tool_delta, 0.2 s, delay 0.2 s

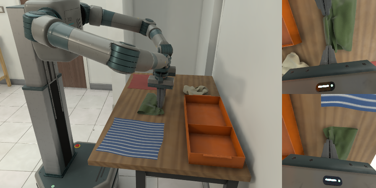R 101 593 1043, 1 100 7, -96 -1 26, 2. L 131 590 1178, -1 100 -6, -99 0 15, 2. Base. Camera 625, 0 45 89, 100 1 0

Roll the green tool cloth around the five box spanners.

R500504492500500500498 L501504492500500500498 B500500500
